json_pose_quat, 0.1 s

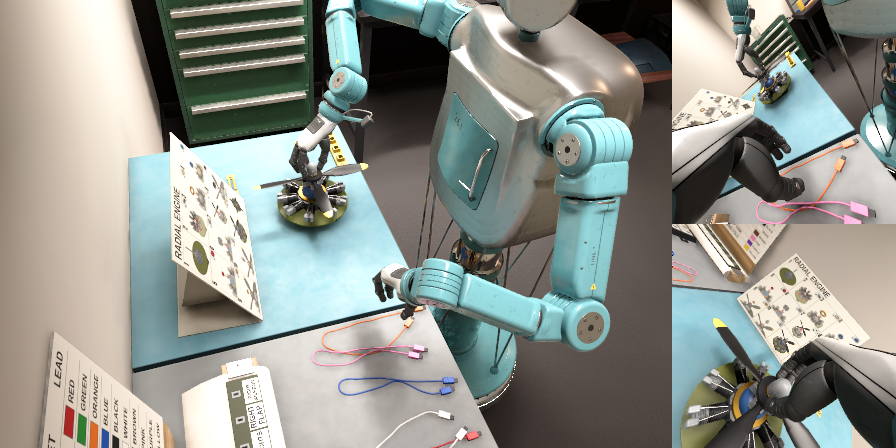R 430 -183 142, 3 0 -100, 96 26 3, 28, tips 16 25 125, 21 68 125, 4 68 125. L 372 240 114, 0 0 -100, -26 97 0, 40, tips 15 -19 124, 21 -74 126, 4 -74 125. Base. Camera 676 766 962, -22 -66 -72, -95 30 2
{"right": {"position": [0.430, -0.183, 0.142], "rotation": [0.012, 0.606, 0.795, 0.009], "gripper": 0.028, "thumb": [0.016, 0.025, 0.125], "index": [0.021, 0.068, 0.125], "middle": [0.004, 0.068, 0.125]}, "left": {"position": [0.372, 0.240, 0.114], "rotation": [0.001, 0.130, -0.992, -0.001], "gripper": 0.040, "thumb": [0.015, -0.019, 0.124], "index": [0.021, -0.074, 0.126], "middle": [0.004, -0.074, 0.125]}, "base": [0.000, 0.000, 0.000]}

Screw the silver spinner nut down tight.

{"right": {"position": [0.431, -0.183, 0.143], "rotation": [0.009, 0.521, 0.853, 0.013]}, "left": {"position": [0.371, 0.240, 0.113], "thumb": [0.015, -0.019, 0.125], "middle": [0.004, -0.075, 0.125]}}
